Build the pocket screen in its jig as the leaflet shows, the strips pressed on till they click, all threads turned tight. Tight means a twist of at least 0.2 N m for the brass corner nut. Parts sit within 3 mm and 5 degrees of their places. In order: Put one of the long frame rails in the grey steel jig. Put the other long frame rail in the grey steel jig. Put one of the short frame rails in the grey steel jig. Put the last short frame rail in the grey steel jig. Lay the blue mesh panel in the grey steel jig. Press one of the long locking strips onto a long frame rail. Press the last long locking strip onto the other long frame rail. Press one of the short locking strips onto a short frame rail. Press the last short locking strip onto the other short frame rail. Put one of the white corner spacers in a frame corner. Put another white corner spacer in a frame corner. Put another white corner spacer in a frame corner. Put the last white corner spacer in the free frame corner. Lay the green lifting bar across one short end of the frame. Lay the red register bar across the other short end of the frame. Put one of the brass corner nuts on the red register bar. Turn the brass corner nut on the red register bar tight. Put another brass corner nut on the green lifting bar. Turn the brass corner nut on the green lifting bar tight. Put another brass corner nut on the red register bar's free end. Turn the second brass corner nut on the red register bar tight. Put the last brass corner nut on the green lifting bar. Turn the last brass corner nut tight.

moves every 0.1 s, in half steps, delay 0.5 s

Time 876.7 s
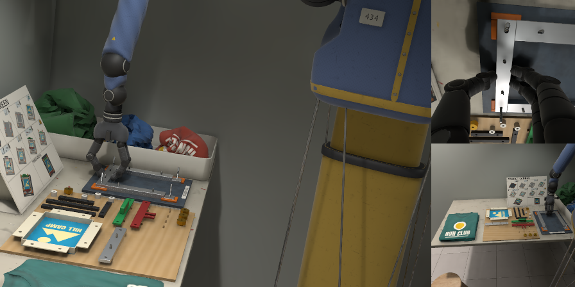C516 R441688773502600500600498492025t500476676i515524678m485524678e455498808

R504454494t500497500i500503500m500503500
R508440471500500502500i500503500m500503500
R514438443t500496500i500504500m500504500
R520450408500500502500t500495500i500505500m500505500
R523466386
R526482372t500497500
R526490370
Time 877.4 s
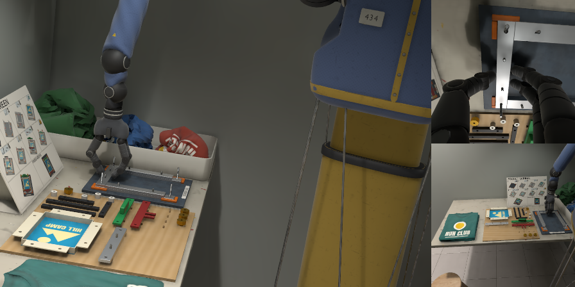C516 R441682772502600500600498492032t500472676i515527678m485527678e457493812

R526496370
R528498372
R528498372500498502500
R530498370
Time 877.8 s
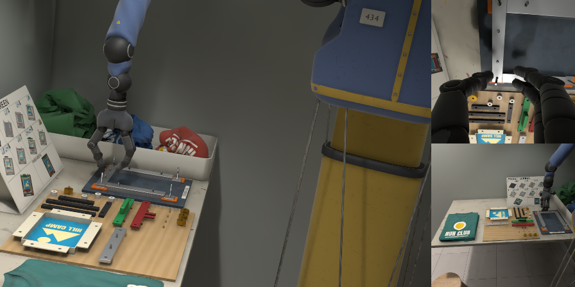C516 R445673752500600499600500492041t500468676i515532678m485532678e456495809

R528498372
R528498372
R526496372e478566411
R528496372e480560407
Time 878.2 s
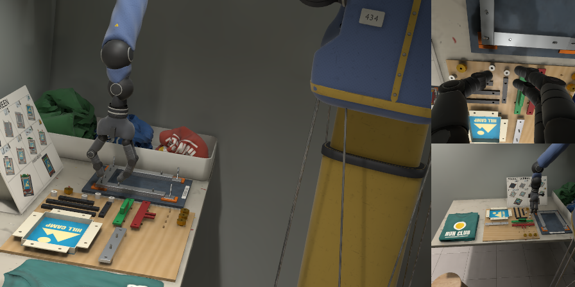C516 R449673726501600500600499492043t500467676i515532678m485532678e450508799

R528496372
R528498374
R526500376
R526506382
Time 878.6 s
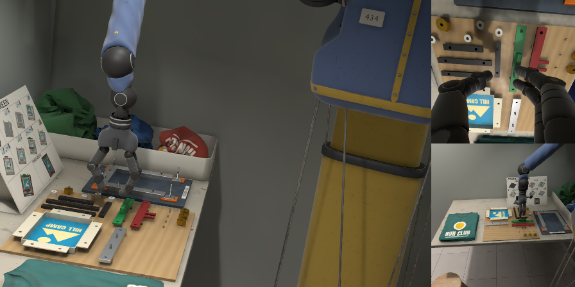C516 R455673699500600499600500493043t500467676i515532678m485532678e445522782

R523516398
R519526423
R511532455
R507532480e504518468
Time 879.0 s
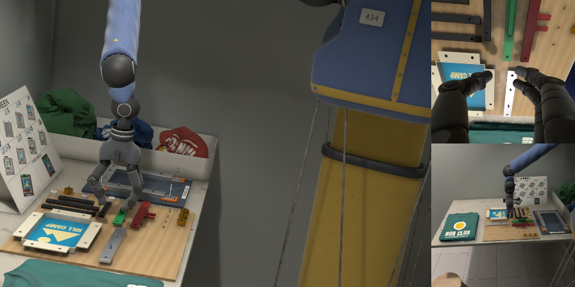C516 R460673672500600500600500493043t500467676i515532678m485532678e442534762

R504520496e501506488
hold
hold
R502496502
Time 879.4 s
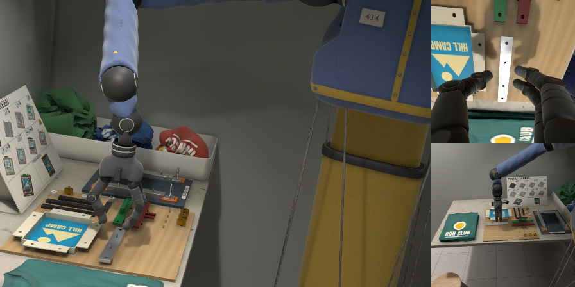C516 R463677652500600500600500493043t500467676i515532678m485532678e443543746

R502500502
R502512500
R502526500
R500532500
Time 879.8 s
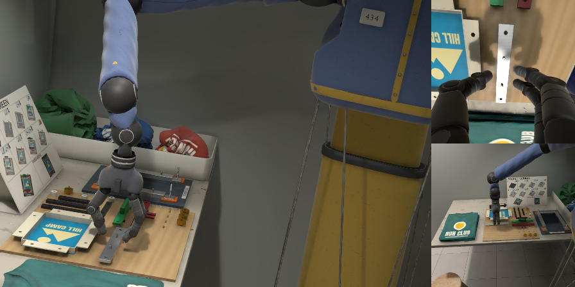C516 R464681651500600500600500493043t500467676i515532678m485532678e443544744

R500530502
R504516502500500500500
hold
hold
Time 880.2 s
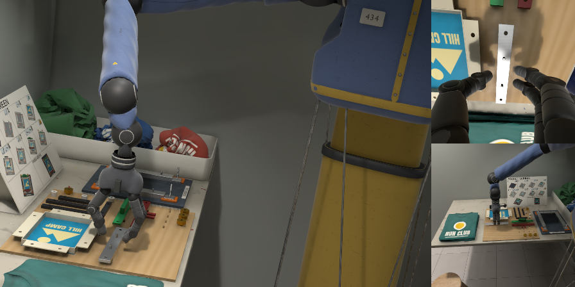C516 R464683651500600500600500493043t500467676i515532678m485532678e443545743

Rt500503500i500496500m500496500
Rt500511500i500489500m500489500
Rt500506499i500495499m500495499
Rt500501500i500498500m500498500
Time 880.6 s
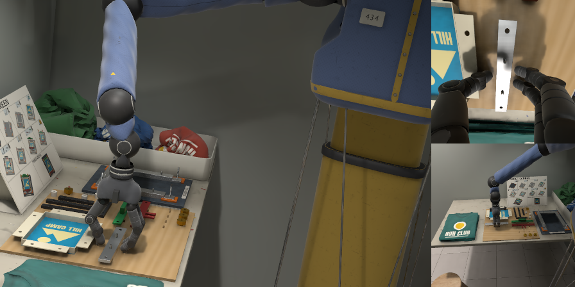C516 R463689651500600500600500493043t500467676i515532678m485532678e444548742

Rt500500501i500499500m500499500
Rt500513497i500490498m500490498
Rt500525491i500480494m500480494
Rt500531485i500476490m500476490
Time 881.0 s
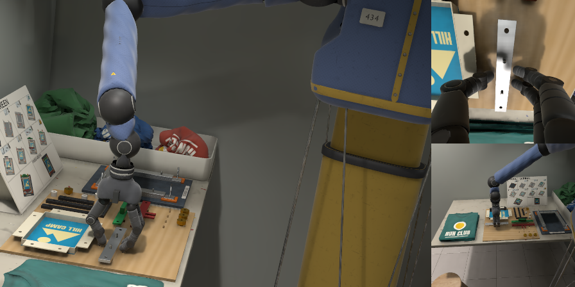C516 R464689651500600500600500493029t500474676i515525678m485525678e444548742

Rt500527488i500478492m500478492
Rt500525489
Rt500524490i500480493m500480493
R502496502t500523490
Ri500481493m500481493
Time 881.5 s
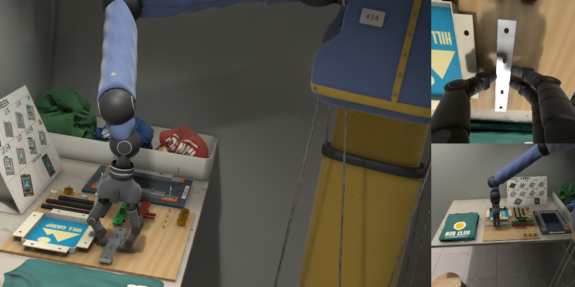C516 R463689651500600500600500493024t500476676i515523677m485523677e444548742

R502492502t500522491
R502474502i500481494
R504452506500500498500
R510432525
R516422553500500496500
R523430583t500521492i500482494m500482494
R529448608t500520492
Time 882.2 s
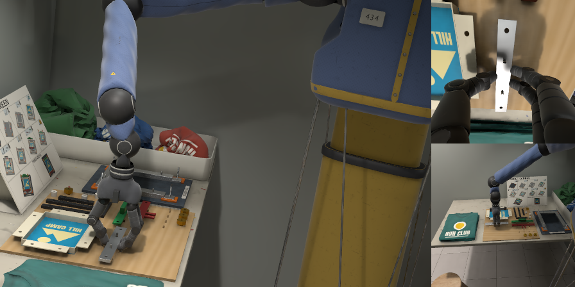C516 R463687651500600500600500493024t500477675i515523677m485523677e444547743

R534468624m500483494
R534478626t500520492i500483494
R536488628
R536494628
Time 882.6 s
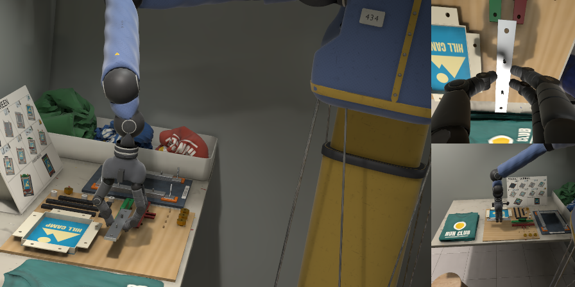C516 R466673661502600499600498493024t500477676i515523678m485523677e442538755

R536496628t500519493m500484495
R534496626
R536496628i500484494
R537498630
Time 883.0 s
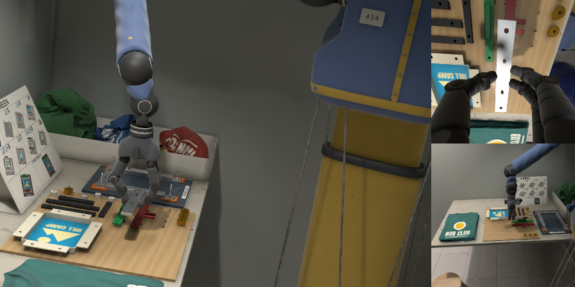C516 R473669686502600499600498493024t500476676i515523678m485523677e443527775

R536496628t500518493e527432572
R536496628m500485495
R534496626
R534498628
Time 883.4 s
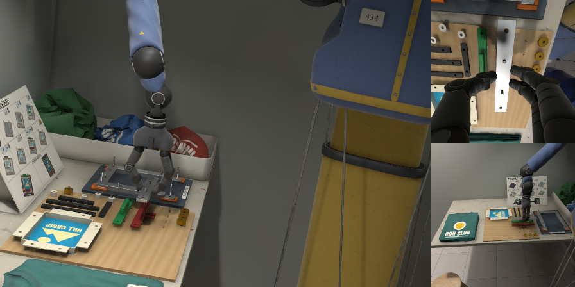C516 R480669713502600500600498493024t500476676i515523678m485523678e447514792

R534498622
R532500616e526448536
R527508598500500500500e518466523
R523518575e507490508
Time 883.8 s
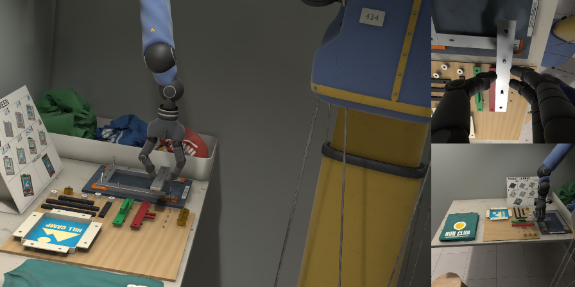C516 R487669739502600500600498493024t500476676i515523678m485523678e453501805

R515528545e496512494
R507530520e491522491
R502520504
hold
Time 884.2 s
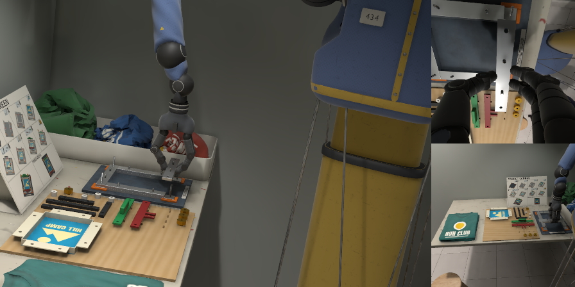C516 R493670762502600500600498493024t500476676i515523678m485523678e458490812

hold
hold
hold
hold
